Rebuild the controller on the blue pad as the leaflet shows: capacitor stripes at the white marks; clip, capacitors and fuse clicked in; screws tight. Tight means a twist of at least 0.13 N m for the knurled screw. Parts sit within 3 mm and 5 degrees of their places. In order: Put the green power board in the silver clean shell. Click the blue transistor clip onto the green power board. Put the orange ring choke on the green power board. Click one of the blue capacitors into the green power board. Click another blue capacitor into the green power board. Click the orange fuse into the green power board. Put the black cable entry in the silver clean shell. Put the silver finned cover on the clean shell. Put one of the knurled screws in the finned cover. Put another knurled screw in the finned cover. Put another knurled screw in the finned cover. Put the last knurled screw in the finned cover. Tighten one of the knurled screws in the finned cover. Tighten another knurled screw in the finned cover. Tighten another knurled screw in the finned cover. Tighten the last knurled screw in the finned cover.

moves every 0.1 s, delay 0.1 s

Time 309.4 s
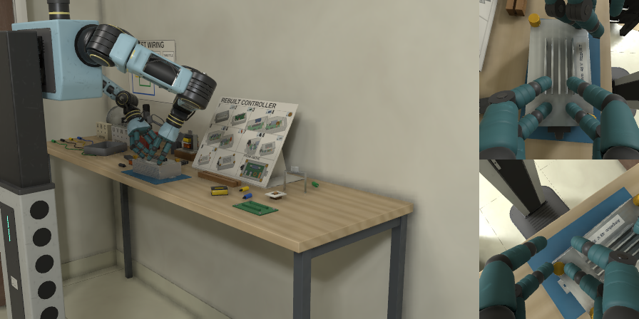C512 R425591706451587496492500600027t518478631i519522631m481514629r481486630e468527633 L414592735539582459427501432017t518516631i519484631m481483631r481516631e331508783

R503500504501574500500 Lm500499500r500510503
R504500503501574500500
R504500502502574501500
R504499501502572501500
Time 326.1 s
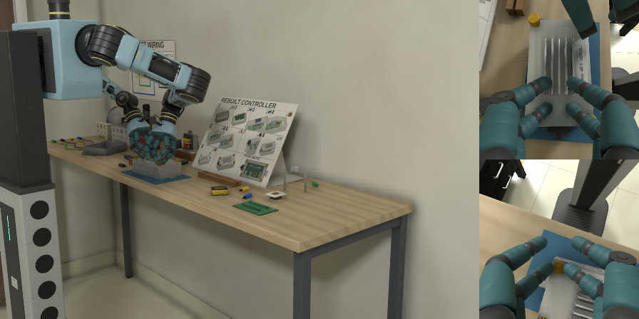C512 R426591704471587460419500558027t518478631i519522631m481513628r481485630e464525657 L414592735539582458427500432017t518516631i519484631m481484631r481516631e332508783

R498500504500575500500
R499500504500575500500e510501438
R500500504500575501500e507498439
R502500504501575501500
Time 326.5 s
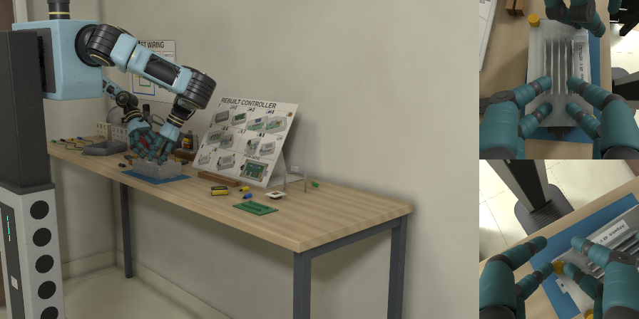C512 R425591706452587490481500598027t518478631i519522631m481513629r481485630e468527638 L414592735539582458427500432017t518516631i519484631m481484631r481516631e331508783

R502500504501574501500
R503500503501574501500
R503500503501574501500
R504500502501574500500
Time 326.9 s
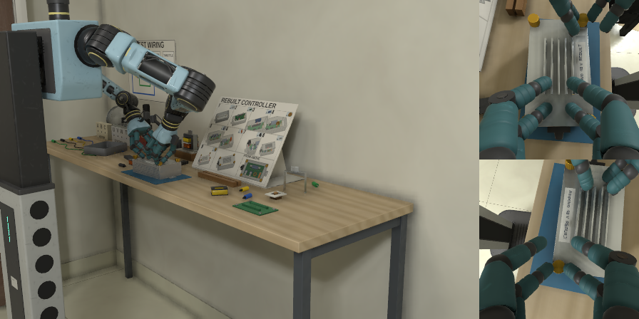C512 R427592708465587534570500571027t518478631i519522631m481513628r481485630e468526620 L414592735540582458427500432017t518516631i519484631m481484631r481516631e332508783

R504499501502572500500
R503499501503563500500
R503498502503550499500
R502498502502531499500
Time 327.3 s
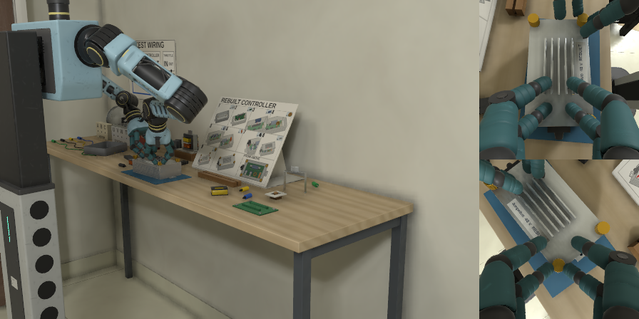C512 R429592709495588548600501508027t518478631i519522631m481512628r481486630e462533613 L414592735539582459427500432017t518516631i519484631m481484631r481516631e332508783

hold
Lm500501500
R500499502501501499500
hold
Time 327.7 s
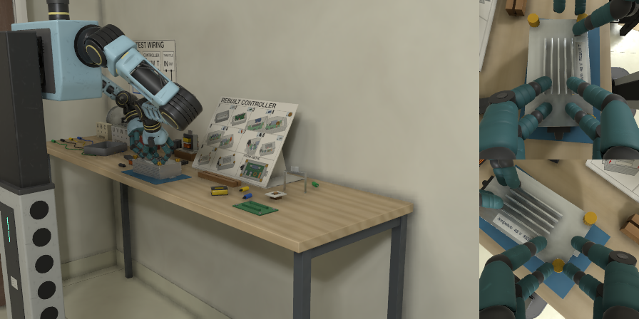C512 R429592708509587549598501481027t518478631i519522631m481512628r481485630e459538614 L414592735539582459427500432017t518516631i519484631m481484631r481516631e332508783

hold
Lr500510503
Rm500508499r500490500
Rm500507498r500491499
Rm500507498r500492498
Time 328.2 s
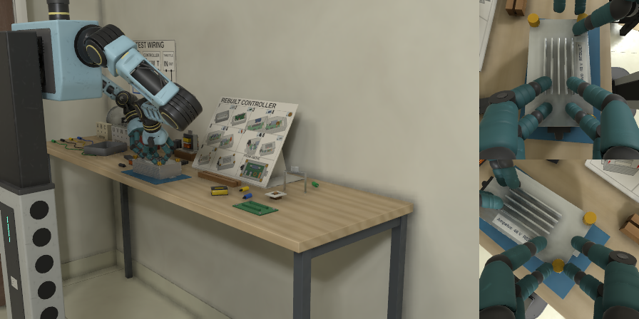C512 R430592709509587549598501480027t518478631i519522631m481514628r481483630e459538614 L414592735539582459427501432017t518516631i519484631m481484631r481516631e332508783

Rm500511500r500493500
Rm500506503r500498501
Rm500502503r500500502 Lr500509504
R500500500500500500500m500499503r500502502
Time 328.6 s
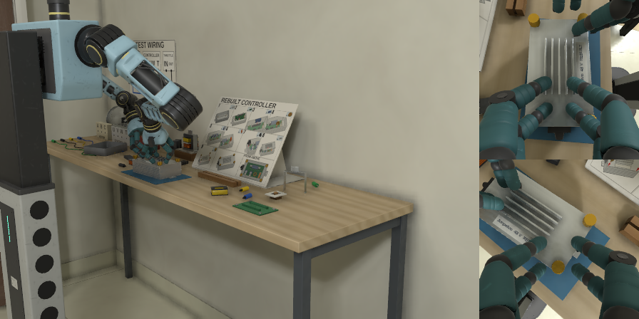C512 R430591709509587549598500481027t518478631i519522631m481524628r481475629e459538614 L414592735539582459427500432017t518516631i519484631m481484631r481516631e332508783

Rm500499502
R500500500
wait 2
R499496500500489500500
R498491500499476500500e514480498
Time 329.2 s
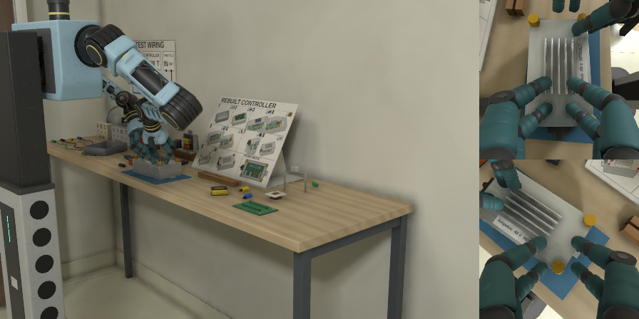C512 R430591709509587549598500481027t518478631i519522631m481523631r481477631e459538614 L414592735539582459427500432017t518516631i519484631m481484631r481516631e332508783

R497489500496458499500e521471502 Lm500501501
R496489499492444498500e524468513
R497493499488435495500
R498497498485432492500
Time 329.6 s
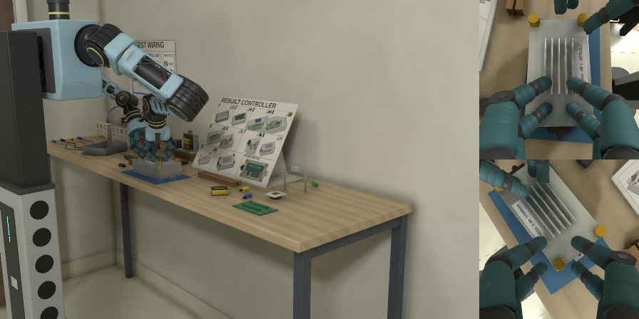C512 R428589709495588547599499512027t518478631i519522631m481523631r481477631e464531615 L414592735539582459427500432017t518516631i519484631m481484631r481516631e332508783

R499500497484431488500
R499501497485430484500
R500501497488430480500
R501500497492430478500 Lm500499500
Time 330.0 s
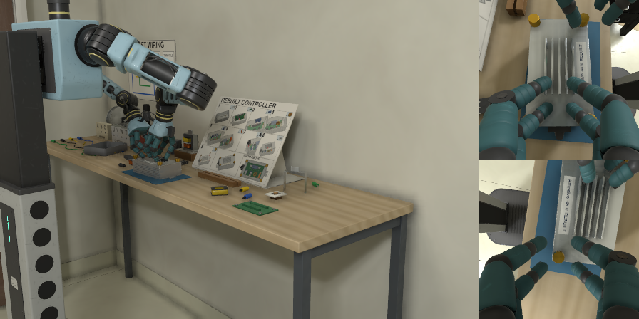C512 R427589707479595521563497578027t518478631i519522631m481523631r481477631e469526628 L414592735539582459427501432017t518516631i519484631m481485631r481517631e332508783

R503500498497431477500e502486538
R504500500501431477500
R504500502506432478500
R503499503510432479500
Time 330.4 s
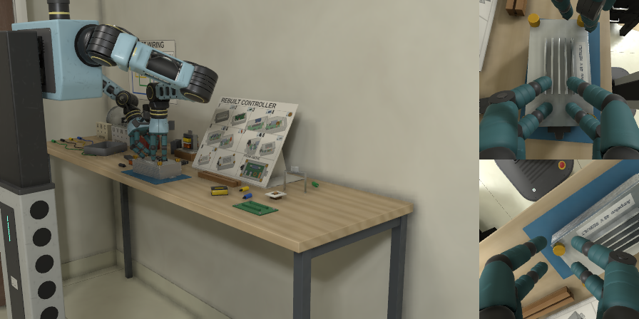C512 R428589706499600502477497597027t518478631i519522631m481523631r481477631e470522641 L414592735539582459427500432017t518516631i519484631m481484631r481516631e332508783

R501498504515432482500e509482490
R500497504518431485500e510480478
R498497503520432490500e511478465
R497497503521431494500
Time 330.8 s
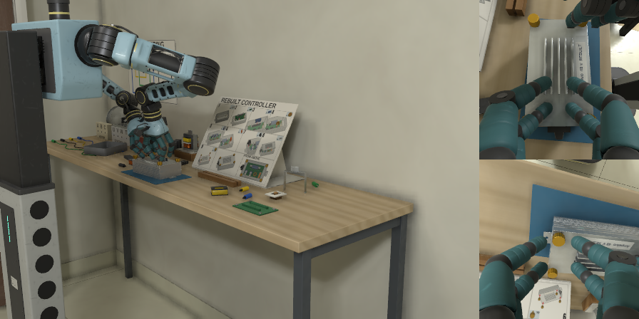C512 R430589707512597519420498560027t518478631i519522631m481523631r481477631e472517640 L414592735539582458427500432017t518516631i519484631m481484631r481516631e332508783

R495501501519431499500
R494506500516432502500
R496510500511442503500
R499510501506455502500
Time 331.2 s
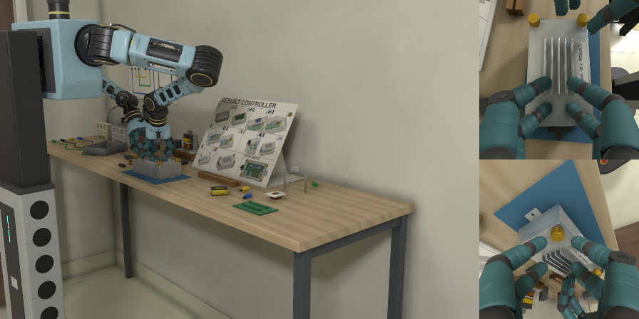C512 R427589708487589543403499474027t518478631i519522631m481523631r481477631e475509628 L414592735539582459427500432017t518516631i519484631m481484631r481516631e332508783

R501507502503473501500
hold
hold
Lr500509503
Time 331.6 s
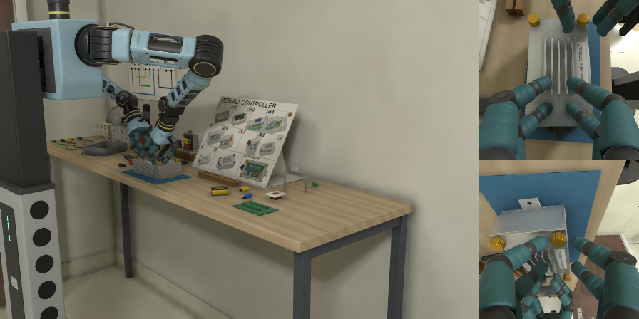C512 R426592708469587539421500438027t518478631i519522631m481523631r481477631e476503631 L414592735539582458427500432017t518516631i519484631m481484631r481516631e332508783

hold
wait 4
Rt500505500i500496501m500496501r500505500
hold
Rt500505500i500496500m500496500r500505500
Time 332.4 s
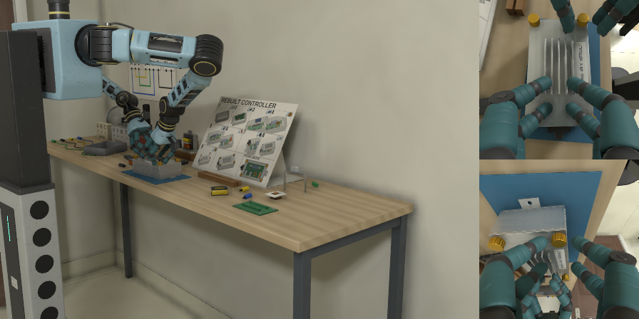C512 R427592708469587539422500438026t518479631i519521631m481522631r481478631e476503631 L414592735539582459427500432017t518516631i519484631m481484631r481516631e332508783

Rt500505500i500495500m500495500r500505500
Rt500505500i500494500m500494500r500505500
Rt500501500r500505500
Ri500499500m500495500r500505500
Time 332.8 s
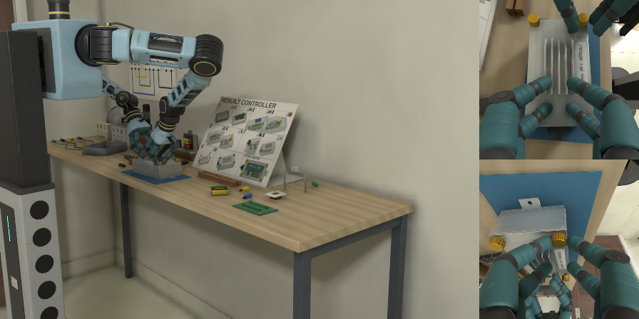C512 R427592709469587539422500438016t518484632i519517631m481518631r481484631e476503631 L414592735539582459427500432017t518516631i519484631m481484631r481516631e332508783

Ri500500499m500494500r500505500
Rr500505500
Rm500494500r500505500
Rm500494500r500505500
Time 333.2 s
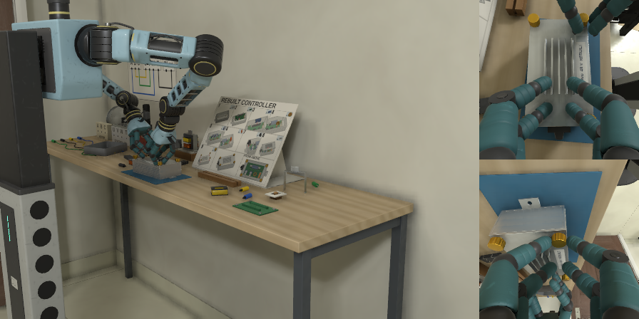C512 R427592708469587539422500438016t518484632i519516631m481511631r481490631e476503631 L414592735539582459427500432017t518516631i519484631m481484631r481516631e332508783

Rt500502499m500498499r500501499
Rt500514494i500481492m500483491r500516491 Lm500499500
Rt500525487i500466480m500469477r500531477
Rt500531481i500458469m500461466r500539466
